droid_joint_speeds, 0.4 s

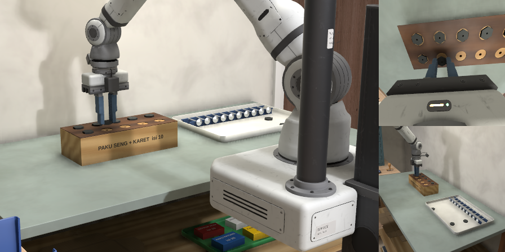R joints -21 38 97 0 46 21, 588 201 103, 0 0 -100, 0 -100 0, 22. Torso joints 574. Base. Camera -813 948 506, 78 -56 -26, -58 -81 0

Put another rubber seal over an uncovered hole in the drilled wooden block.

[-0.01, 0.02, -0.01, -0.01, 0.00, 0.01, 0.85, 0.000, 0.000, 0.000, 0.000]
